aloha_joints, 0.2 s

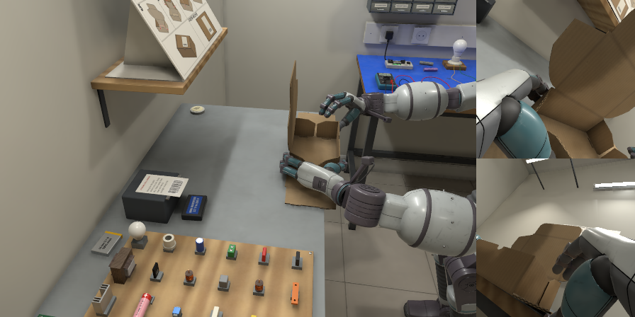R joints -3 24 1 107 137 -41 -112, 520 -183 840, 65 63 -42, 30 29 91, 71, tips 22 12 153, 30 103 155, 6 104 154. L joints 10 12 -1 105 82 -52 9, 570 69 840, -1 -97 -24, -100 1 0, 119, tips 22 19 148, 31 -140 145, 8 -140 149. Torso joints 513. Base. Camera 625 1035 1467, 14 -82 -55, -99 -17 -1
[0.177, 0.214, -0.011, 1.840, 1.437, -0.907, 0.162, 1.00, 0.022, 0.019, 0.148, 0.031, -0.140, 0.145, 0.008, -0.140, 0.149, -0.052, 0.418, 0.012, 1.869, 2.397, -0.723, -1.960, 0.60, 0.022, 0.012, 0.153, 0.030, 0.103, 0.155, 0.006, 0.104, 0.154, 0.513, 0.000, 0.000, 0.000]

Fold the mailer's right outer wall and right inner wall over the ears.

[0.182, 0.215, -0.015, 1.825, 1.435, -0.911, 0.164, 1.00, 0.020, -0.004, 0.153, 0.030, -0.131, 0.147, 0.005, -0.126, 0.152, -0.035, 0.404, 0.037, 1.867, 2.437, -0.783, -1.959, 0.59, 0.022, 0.013, 0.153, 0.030, 0.104, 0.155, 0.006, 0.103, 0.155, 0.513, 0.000, 0.000, 0.000]
